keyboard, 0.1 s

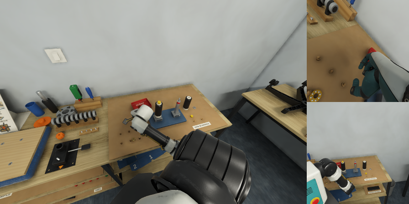R -99 626 446, 0 100 1, -53 -1 85, 17, tips 17 25 107, 17 70 108, 6 44 74, -10 40 66, -22 39 60. Base. Head -51 42. Camera 701, 2 69 72, 100 -3 0

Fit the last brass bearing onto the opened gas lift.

> a3 f3 s18 q4
